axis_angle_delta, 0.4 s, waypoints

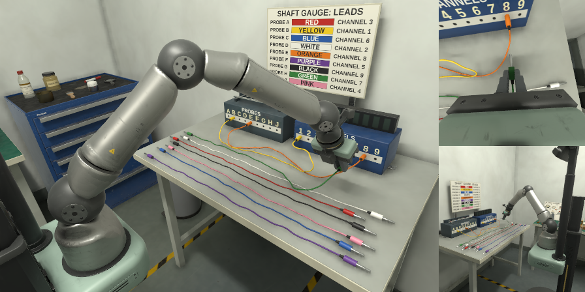R 659 -345 88, 49 -11 -86, -9 -99 7, 12. Base. Camera -68 -597 557, 60 64 -47, 70 -71 -7

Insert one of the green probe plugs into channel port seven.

position: 1.0 1.9 -0.4; rotation: 0.00 -0.01 1.00 5.6; gripper: 0.1
base: 0.0 0.0 0.0
